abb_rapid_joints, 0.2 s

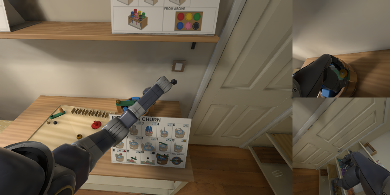R joints 100 75 -53 140 55 -94 36, 352 -400 1278, 26 -33 -91, 89 -29 36, 41, tips 15 19 125, 21 75 126, 4 74 125, -12 74 122, -27 77 110. L joints -2 54 -33 56 -9 -93 71, 650 138 1045, 0 -1 -100, -67 -74 1, 30, tips 15 -24 124, 23 -69 126, 6 -69 125, -10 -40 66, -21 -39 59. Torso joints 732. Base. Camera 112 21 1597, 69 20 -69, 28 -96 0
T_ROB_R: MoveAbsJ [100.2,74.7,-52.7,140.0,54.9,-93.9,36.4], vmax, fine, tool0;
T_ROB_R: g_MoveTo 40.6;
T_ROB_R: Set_thumb [15.0,18.9,124.7];
T_ROB_R: Set_index [20.6,74.7,125.8];
T_ROB_R: Set_middle [4.3,74.2,125.5];
T_ROB_R: Set_ring [-12.5,74.4,121.8];
T_ROB_R: Set_little [-27.4,76.5,109.6];
T_ROB_L: MoveAbsJ [-1.7,54.3,-32.5,56.1,-8.8,-93.5,71.4], vmax, fine, tool0;
T_ROB_L: g_MoveTo 30.2;
T_ROB_L: Set_thumb [14.7,-23.9,124.1];
T_ROB_L: Set_index [23.5,-69.2,125.6];
T_ROB_L: Set_middle [6.4,-69.1,125.5];
T_ROB_L: Set_ring [-9.6,-40.4,65.6];
T_ROB_L: Set_little [-21.3,-39.3,59.0];
Set_torso [731.8];
Set_base [0.0,0.0,0.0];

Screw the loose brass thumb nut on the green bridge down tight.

T_ROB_R: MoveAbsJ [100.3,74.7,-52.6,140.0,55.0,-93.9,36.4], vmax, fine, tool0;
T_ROB_R: g_MoveTo 40.9;
T_ROB_R: Set_thumb [15.1,18.2,124.5];
T_ROB_R: Set_index [20.2,74.4,125.8];
T_ROB_R: Set_middle [4.3,74.1,125.5];
T_ROB_R: Set_ring [-12.5,74.6,121.9];
T_ROB_R: Set_little [-27.5,76.7,109.6];
T_ROB_L: MoveAbsJ [-8.7,62.2,-29.7,39.8,-11.2,-100.4,90.7], vmax, fine, tool0;
T_ROB_L: g_MoveTo 22.0;
T_ROB_L: Set_thumb [14.7,-27.9,124.1];
T_ROB_L: Set_index [23.5,-63.2,125.6];
T_ROB_L: Set_middle [6.4,-64.1,125.5];
T_ROB_L: Set_ring [-9.6,-40.5,65.8];
T_ROB_L: Set_little [-21.1,-39.4,59.0];
